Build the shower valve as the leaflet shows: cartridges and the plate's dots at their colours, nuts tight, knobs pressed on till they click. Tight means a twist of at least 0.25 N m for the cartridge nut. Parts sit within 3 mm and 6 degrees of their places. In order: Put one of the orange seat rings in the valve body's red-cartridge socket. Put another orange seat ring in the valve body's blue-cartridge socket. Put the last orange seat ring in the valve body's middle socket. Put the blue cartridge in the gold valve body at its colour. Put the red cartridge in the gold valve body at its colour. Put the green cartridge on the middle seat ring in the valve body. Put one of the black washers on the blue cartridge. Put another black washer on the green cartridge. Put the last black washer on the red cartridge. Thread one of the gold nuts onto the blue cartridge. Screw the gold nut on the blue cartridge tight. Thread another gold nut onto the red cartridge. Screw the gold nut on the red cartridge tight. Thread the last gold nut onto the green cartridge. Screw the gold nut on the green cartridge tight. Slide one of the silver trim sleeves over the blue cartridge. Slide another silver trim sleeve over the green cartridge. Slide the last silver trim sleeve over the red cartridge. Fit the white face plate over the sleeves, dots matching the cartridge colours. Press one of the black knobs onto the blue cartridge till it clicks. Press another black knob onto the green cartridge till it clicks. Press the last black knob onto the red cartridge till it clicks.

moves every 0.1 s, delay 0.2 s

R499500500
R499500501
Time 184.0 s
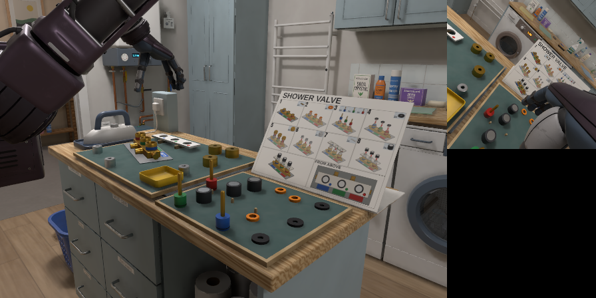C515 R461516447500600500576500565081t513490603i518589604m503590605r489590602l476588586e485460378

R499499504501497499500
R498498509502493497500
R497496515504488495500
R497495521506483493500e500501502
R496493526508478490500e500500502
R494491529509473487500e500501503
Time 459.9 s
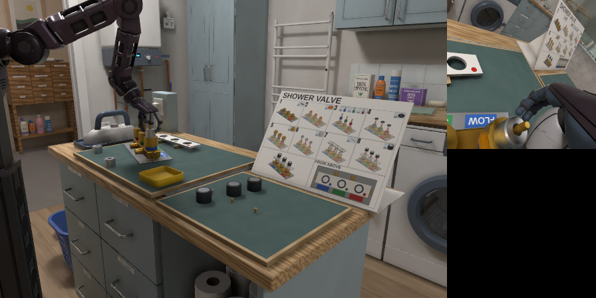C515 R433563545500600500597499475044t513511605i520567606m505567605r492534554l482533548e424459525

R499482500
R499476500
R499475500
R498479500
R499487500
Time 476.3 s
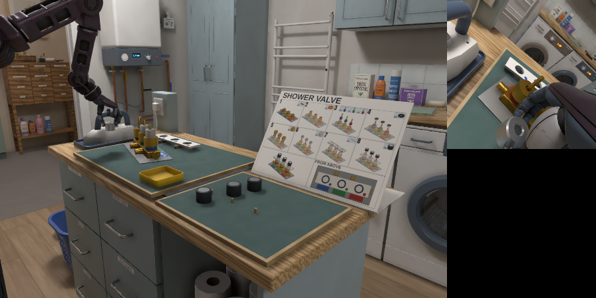C515 R394559570500600500582500557029t513519604i520560605m505561605r492534548l482534543e388453536

R537469525500494500500e499486482
R536471524500495499500e494488493
R528481520500496499500
R518497513
R508508506
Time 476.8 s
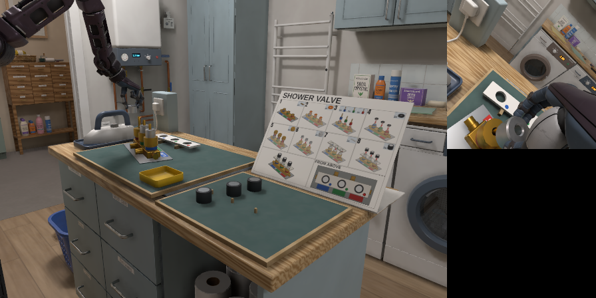C515 R413544583500600499576500565029t513519604i520560605m505561605r492535547l482535543e386445529

hold
hold
hold
hold
hold
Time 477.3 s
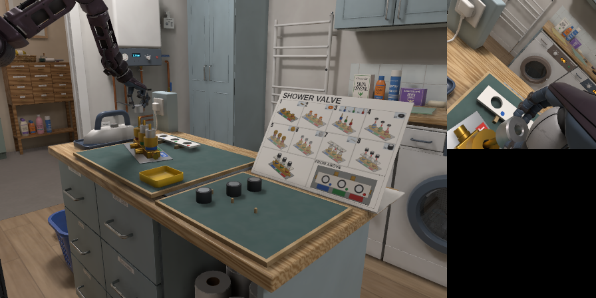C515 R414547584500600500576500565029t513519604i520560605m505561605r492535547l482535543e388448530

R500506500501499500500
R500512500
R500515499
R499515499
R499519500
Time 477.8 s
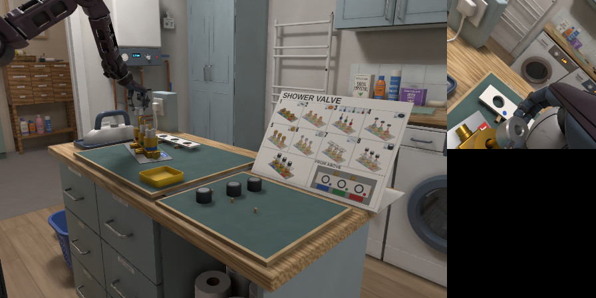C515 R414551584500600500575500566029t513519604i520560605m505561605r492535547l482535543e391452530

R499524500
R499525500
R499522500t501508498i499496499m500496499r500501500
R499513499t500503500i500499500m500499500
R499505499t500499500i500501500m500501500r500499500
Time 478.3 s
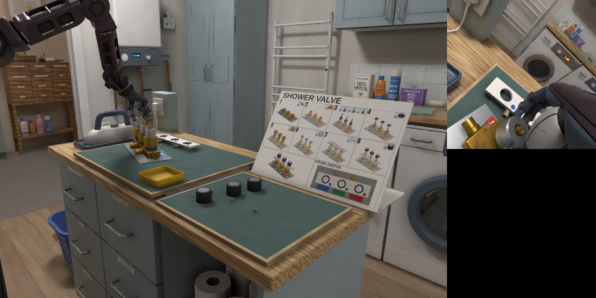C515 R414563584500600500575500566029t513519604i520560605m505561605r492536547l482535543e398462530

Rt500497500i500504500m500503500r500499500
Rt500495500i500505500m500505500
Rt500493500i500507500m500507500r500500503l500500501
Rt500495500i500504500m500504500r500499503l501498505
Rr500499506
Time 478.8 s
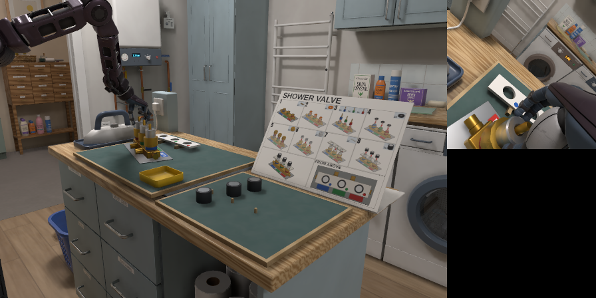C515 R414563584500600500575500566040t513514605i520565605m506566605r492535548l482535543e398463530

Rl500499502
Rl500500501
Rr500500502l500500501
Rl501499502
Rr500500502l500500501
Rl500500501
R499496500l500500501
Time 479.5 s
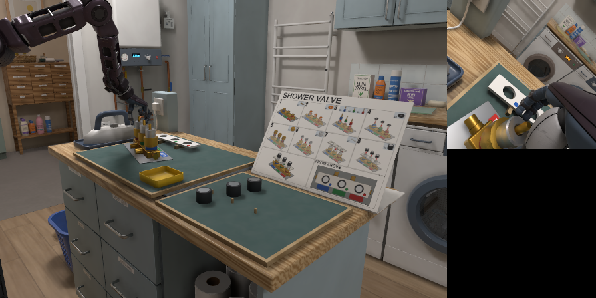C515 R414563584500600500575500566044t513511605i520568605m506568605r492534555l482533549e398463530

R499490500l500500501
R499482499
R499475499
R499474499
R499479500e486480502
R499486500
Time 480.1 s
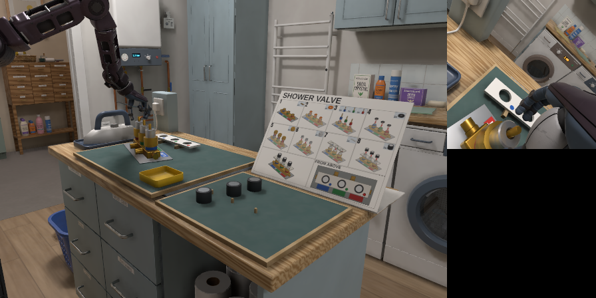C515 R414554584500600501575499566044t513511605i520568605m506568605r492534556l482533550e394455529

hold
hold
hold
B500499500
B504492500
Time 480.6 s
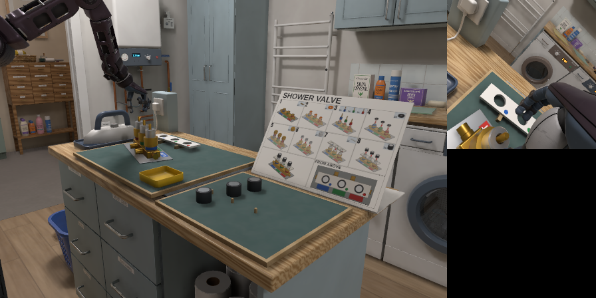C515 R414551584500600500575500566044t513511605i520568605m506568605r492534556l482533550e392452530

B510480500
B516469500
B517466500
B514473500
B507486500
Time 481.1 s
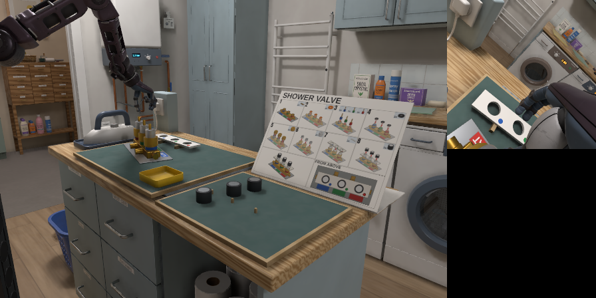C515 R424551592500600500575500566044t513511605i520568605m506568605r492534556l482533550e401452538

hold
hold
hold
hold
hold
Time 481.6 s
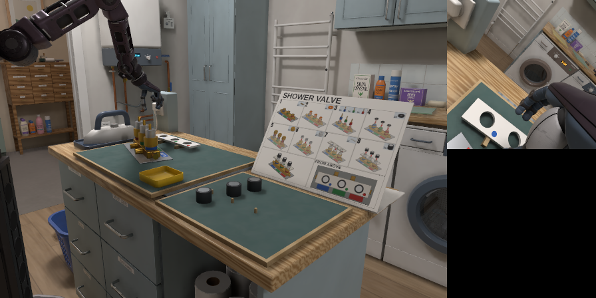C515 R425550594501600501575499566044t513511605i520568605m506568605r492534556l482533550e403452540

hold
hold
R506505498t500495500i500505500m500504500
R517513497500499500500t500486500i500514500m500514500
R531522496500498500500m500513500
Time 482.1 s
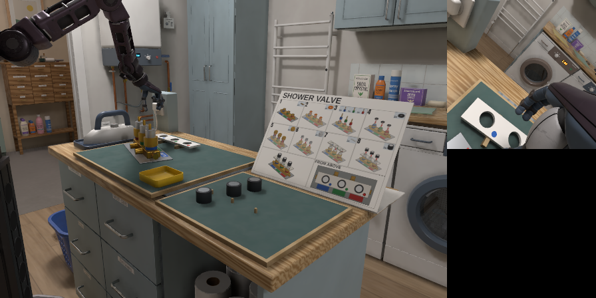C515 R427551594500600500575499566046t513510605i520568605m506569605r492534556l482533550e404452540

R538527495500498500500
R540531494500497500500
R537533494
R524529496
R511523498500500499500
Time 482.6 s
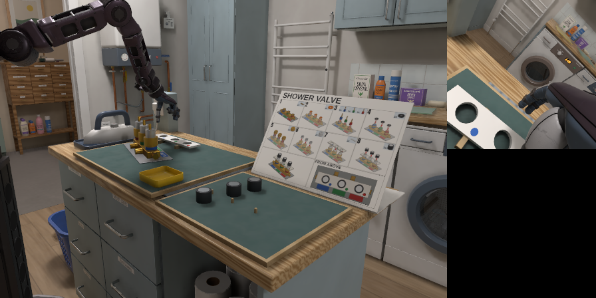C515 R445565592499600500573500569072t513497605i520581605m506581605r492534556l482533550e413467539

R502512500
hold
R499500500
hold
hold
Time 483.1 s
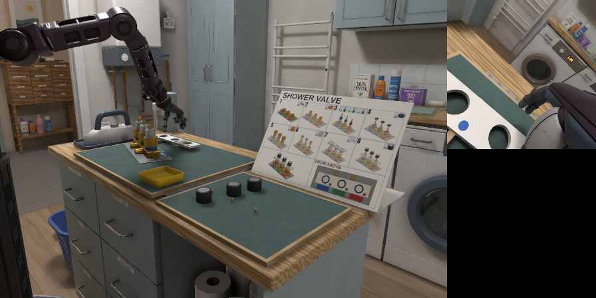C515 R448572592500600500573500569072t513497605i520581605m506581605r492534556l482533550e415474538

R500506500
R500513500
R500520499
R499523499
R499521499
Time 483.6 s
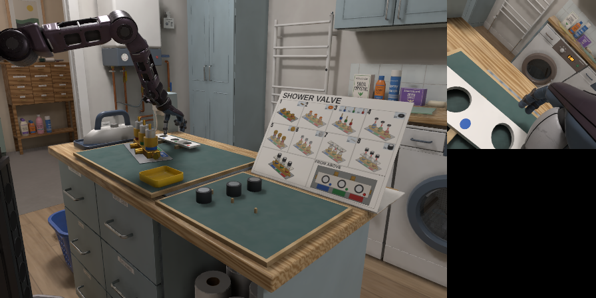C515 R448576592500600500573500569072t513497605i520581605m506582605r492534556l482533550e417479538

R499516500
R499508500
hold
hold
Rt500506500i500493500m500494500
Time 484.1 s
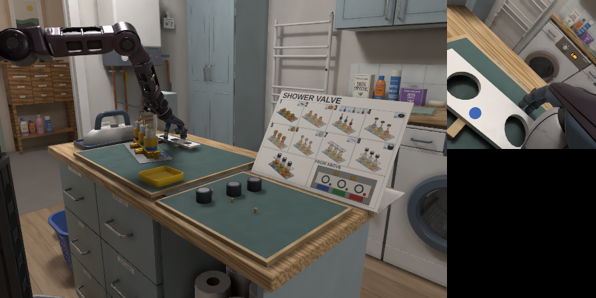C515 R448583592500600500573500569072t513497605i520581605m506582605r492534556l482533550e418486537

Rt500512500i500487500m500488500
Ri500488500m500488500
Rt500509500i500499500m500495500
Rt500503500i499498500
Rt501512500i499494500m500495499r500500498l500500499
Rt501520498i499488499m499490498l501500498
Rt501523497i499487499m499489498r500500497
